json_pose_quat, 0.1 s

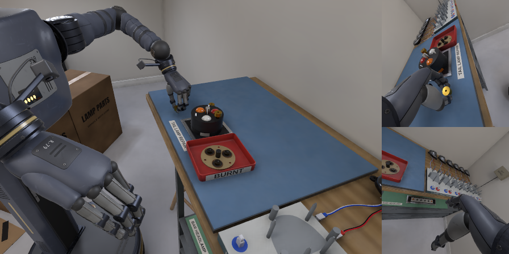R 430 -262 208, 0 0 -100, 100 0 0, 96, tips 15 -12 123, 21 106 124, 4 106 125, -13 107 122, -28 104 102. L 413 296 45, 0 0 -100, -80 59 0, 16, tips 15 -32 124, 24 -64 125, 6 -62 125, -10 -40 62, -21 -40 56. Base. Camera 595 -431 497, -14 79 -59, 98 18 1
{"right": {"position": [0.430, -0.262, 0.208], "rotation": [0.000, 0.707, 0.707, 0.000], "gripper": 0.096, "thumb": [0.015, -0.012, 0.123], "index": [0.021, 0.106, 0.124], "middle": [0.004, 0.106, 0.125], "ring": [-0.013, 0.107, 0.122], "little": [-0.028, 0.104, 0.102]}, "left": {"position": [0.413, 0.296, 0.045], "rotation": [0.000, -0.450, 0.893, -0.003], "gripper": 0.016, "thumb": [0.015, -0.032, 0.124], "index": [0.024, -0.064, 0.125], "middle": [0.006, -0.062, 0.125], "ring": [-0.010, -0.040, 0.062], "little": [-0.021, -0.040, 0.056]}, "base": [0.000, 0.000, 0.000]}

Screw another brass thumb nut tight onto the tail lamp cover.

{"left": {"position": [0.416, 0.293, 0.083], "rotation": [-0.001, -0.477, 0.879, 0.002], "gripper": 0.001, "thumb": [0.016, -0.046, 0.120], "index": [0.022, -0.056, 0.123], "middle": [0.005, -0.054, 0.122], "ring": [-0.010, -0.040, 0.059], "little": [-0.021, -0.040, 0.054]}}
